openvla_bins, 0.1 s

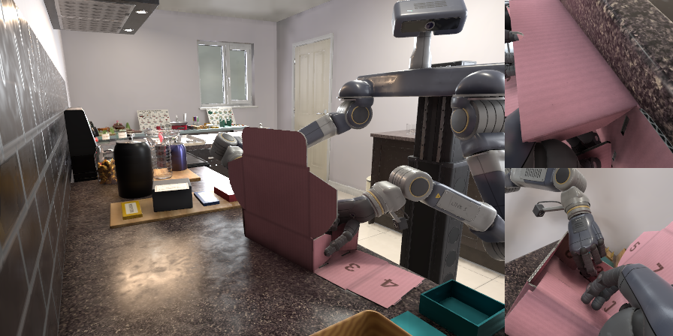R 43 105 839, 26 96 -11, 56 -25 -79, 45, tips 15 19 124, 24 78 125, 6 80 125, -10 40 63, -21 39 57. L 154 174 672, -55 67 -50, 71 6 -70, 0, tips 13 -39 124, 24 -51 125, 5 -50 123, -10 -43 56, -22 -42 51. Base. Camera 350, -2 -98 -22

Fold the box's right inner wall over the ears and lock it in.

128 130 129 138 126 136 76 128 128 128 128 128 128 128 128 128 128 128 128 128 128 128 128 128 128 128 128 128 0 128 128 128 128 128 128 128 128 128 128 128 128 128 128 128 128 128 128
